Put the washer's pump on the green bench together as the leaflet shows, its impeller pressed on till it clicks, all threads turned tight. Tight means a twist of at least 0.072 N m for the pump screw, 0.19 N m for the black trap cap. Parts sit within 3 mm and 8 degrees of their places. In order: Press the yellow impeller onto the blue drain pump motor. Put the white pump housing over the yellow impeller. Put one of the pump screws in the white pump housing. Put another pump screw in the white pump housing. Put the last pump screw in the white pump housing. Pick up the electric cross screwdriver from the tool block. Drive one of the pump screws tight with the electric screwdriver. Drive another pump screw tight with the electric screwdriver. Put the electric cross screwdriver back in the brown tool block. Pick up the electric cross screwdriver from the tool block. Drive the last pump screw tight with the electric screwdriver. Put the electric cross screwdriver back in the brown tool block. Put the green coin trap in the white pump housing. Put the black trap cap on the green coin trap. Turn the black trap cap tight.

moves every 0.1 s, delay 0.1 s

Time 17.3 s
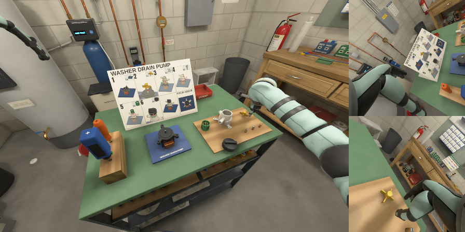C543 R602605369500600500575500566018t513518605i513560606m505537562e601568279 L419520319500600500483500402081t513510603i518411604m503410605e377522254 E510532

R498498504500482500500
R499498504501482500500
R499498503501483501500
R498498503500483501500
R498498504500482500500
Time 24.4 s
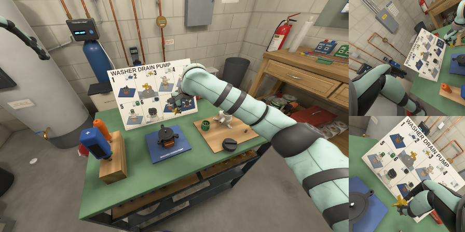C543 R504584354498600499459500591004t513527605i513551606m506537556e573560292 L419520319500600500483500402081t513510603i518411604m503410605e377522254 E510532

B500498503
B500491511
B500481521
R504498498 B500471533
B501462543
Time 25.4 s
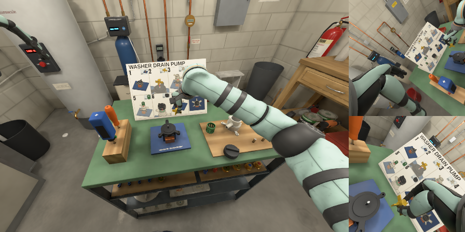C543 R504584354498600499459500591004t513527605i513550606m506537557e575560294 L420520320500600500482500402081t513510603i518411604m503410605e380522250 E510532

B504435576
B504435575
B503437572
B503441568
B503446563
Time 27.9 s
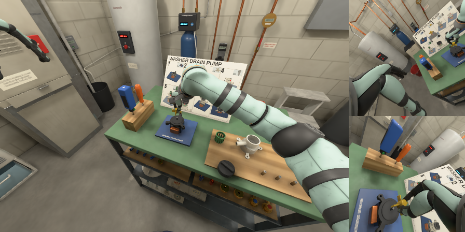C543 R504584354498600499459500591004t512527605i513550606m506537557e573560292 L417523321500600501488501401081t513510603i518411604m503410605e375525253 E510532

L482537510501490500500e490525497
L486546511501491499500e490531498
L494554512501493499500e491537501
L506559513502496498500e494542507
Rt502506498 L520560515503499495500e497544511
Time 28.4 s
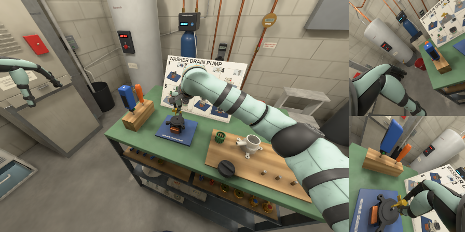C543 R504584354498600499459500591004t512527605i513550606m506537557e573560292 L410549328501600502503502400081t513510603i518411604m503410605e370544253 E510532

L535560515504502491500e502548514
L551556514506506488500e507552519
L564546509507510486500e513550523
L571536502507512486500e517546524
L571524497507513487500e519539524
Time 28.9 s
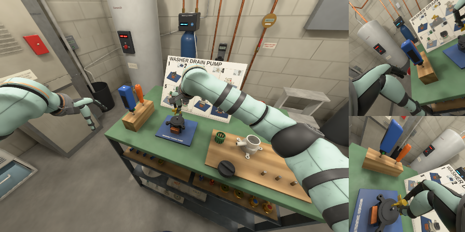C543 R504584354498600499459500591004t513527604i513550606m506537557e573560292 L437580335521597510495511401081t513510603i518411604m503410605e375569263 E510532

L564514492506513488500e519531521
Rt500505499 L552508489504511490500e516524516
L536502490503507493500e512515511
L518500494502504496500e507508505
L505499497
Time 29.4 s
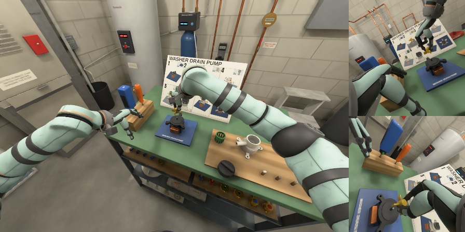C543 R504584354498600499459500591004t513527605i513550606m506537557e573560292 L465586331538592512479521405081t513510603i518411604m503410605e382579271 E510532

L501498499
hold
hold
hold
hold
L500497498
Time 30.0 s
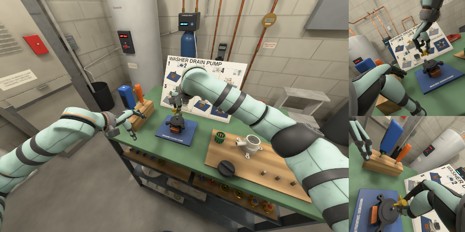C543 R504584354498600499459500591004t513527605i513550606m506537557e573560292 L466586331539591512478522405081t513510603i518411604m503410605e382579271 E510532

L501497498
L501497498
hold
hold
R501500499 L501500500
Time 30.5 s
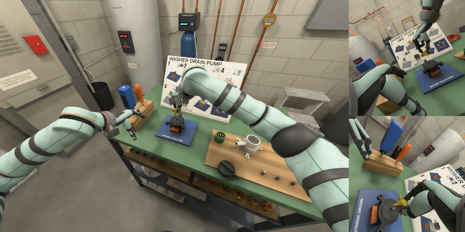C543 R504584354498600499459500591004t513527605i513550606m506537557e573560292 L466586331539591512478522405081t513510603i518411604m503410605e382579271 E510532

R501506499 L505506506
R502513500500501500500 L509512513
R502513501 L513519521
R501509500501501500500 L515524526
R501504499 L516526527
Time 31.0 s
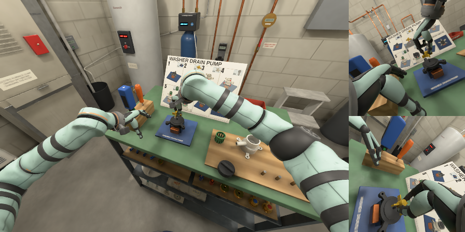C543 R504590354498600499461500592004t513527605i513550606m506537557e573564291 L471595341539591511478521405081t513510603i518411604m503410605e389587276 E510532

R501500498 L515524525
L512519520
L509513514
L505506507
hold
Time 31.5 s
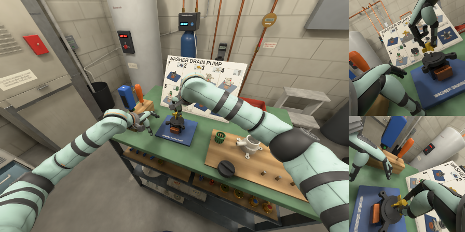C543 R504590354498600500461500592004t513527605i513550606m506537557e573564291 L476605351539591511478521405081t513510603i518411604m503410605e398593280 E510532

L501498498501500500500
L501498498
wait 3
R501498499
R502498499
hold
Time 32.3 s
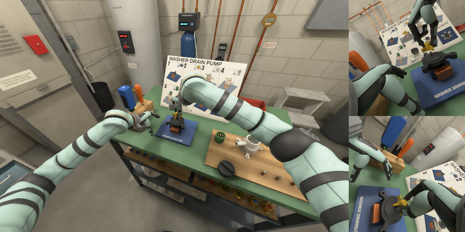C543 R504590354498600500461500592004t513527605i513550606m506537557e573564291 L477605351540591512478522405081t513510603i518411604m503410605e398594280 E510532

hold
hold
R500500499502500498500
R500501498503500497500
R500501498
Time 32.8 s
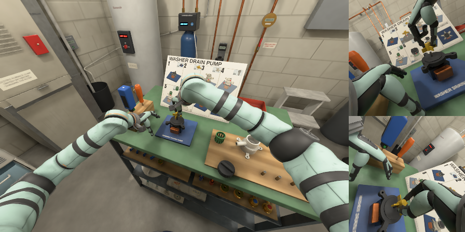C543 R504591354501600502461499592004t513527605i513550606m506537557e573564291 L477605351540591512478522405081t513510603i518411604m503410605e398594280 E510532

R501501498501500500500
R501500499501500500500
R501499499
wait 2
R501499498t499506499i501494498
R501500498
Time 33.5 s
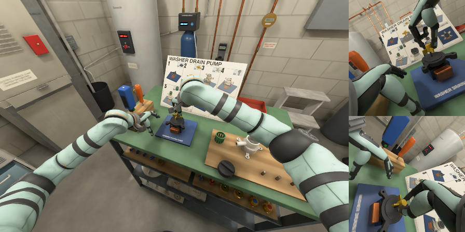C543 R504591354501600503461498592004t513527605i513550606m506537557e573565291 L477605351540591512478522405081t513510603i518411604m503410605e398594280 E510532

R501502499
R501503499
hold
hold
hold
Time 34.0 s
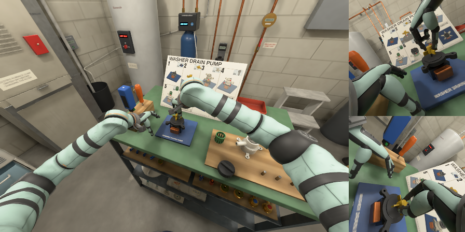C543 R504593354501600503461498592004t512526605i513550606m506537557e573566291 L477605351540591512478522405081t513510603i518411604m503410605e398594280 E510532

R501501498t501510497i501491497
R501503499t502515495i502486495m500500499
R501504499t502517494i503484494m500501498
R501504498m500500498
R501504498t502515495m500500498
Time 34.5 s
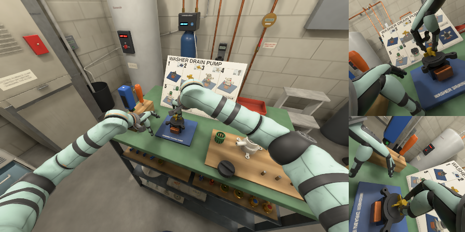C543 R504595354501600503461498592003t512528604i514550606m506537555e573567290 L477605351540591512478522405081t513510603i518411604m503410605e398594280 E510532

R501503499m500500498
R500504499
R500506499t503518493i503481492m500501499
R501507499t503521491i503478490
R501508499t505524490i505475488
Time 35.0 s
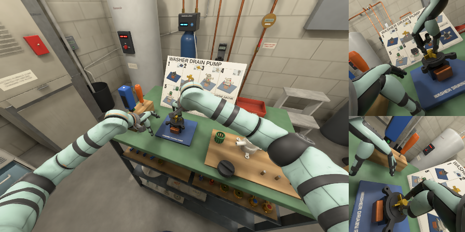C543 R504597355501600503461497592002t511529604i513550605m506538553e573568291 L477605351539591512478522405081t513510603i518411604m503410605e398594281 E510532

R501509499t505526488i505473486
Rt505529486i506470484
R501508499t505530485i506469483
hold
hold
R501503499
